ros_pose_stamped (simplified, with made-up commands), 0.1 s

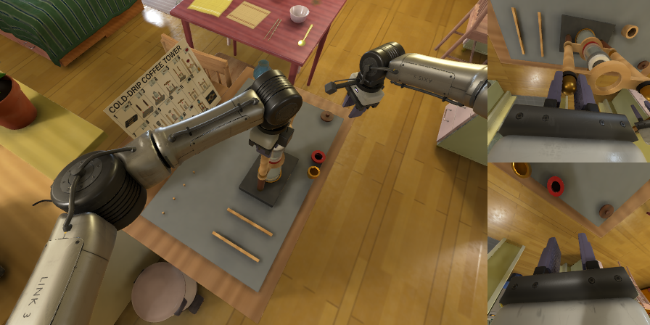R 600 -459 255, 0 0 -100, 100 1 0, 33. L 496 -148 329, 1 0 -100, 67 -74 1, 23. Base. Head -15 63. Camera 221 -16 837, 43 -11 -89, -25 -97 0
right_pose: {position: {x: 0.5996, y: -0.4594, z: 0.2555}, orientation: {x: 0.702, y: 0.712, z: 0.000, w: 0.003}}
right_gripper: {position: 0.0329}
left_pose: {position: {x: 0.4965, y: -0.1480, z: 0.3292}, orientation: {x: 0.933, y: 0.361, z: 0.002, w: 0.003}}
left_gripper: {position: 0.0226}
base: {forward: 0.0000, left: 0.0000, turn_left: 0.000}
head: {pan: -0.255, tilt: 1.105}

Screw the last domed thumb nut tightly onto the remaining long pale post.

right_pose: {position: {x: 0.5996, y: -0.4593, z: 0.2555}, orientation: {x: 0.703, y: 0.711, z: 0.000, w: 0.002}}
left_pose: {position: {x: 0.4965, y: -0.1482, z: 0.3292}, orientation: {x: 0.991, y: 0.133, z: 0.004, w: -0.001}}
left_gripper: {position: 0.0127}
head: {pan: -0.252, tilt: 1.105}
